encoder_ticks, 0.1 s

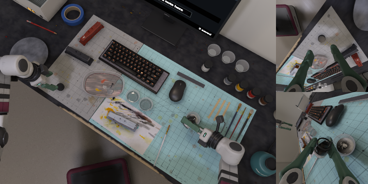R joints -32 58 66 -25 61 -56, 283 -489 73, 74 51 -45, -10 -57 -82, 29. L joints 57 4 49 -158 98 119, 560 32 112, 5 -22 -97, 97 23 0, 52. Torso joints 730. Camera 176 -234 1015, 28 -8 -96, -21 -98 2
1687,2713,2797,1766,2737,1412,29,2700,2091,2611,248,3161,3404,52,730

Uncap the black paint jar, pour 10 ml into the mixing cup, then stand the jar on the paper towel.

1684,2713,2802,1769,2731,1404,0,2700,2091,2612,248,3161,3404,52,730
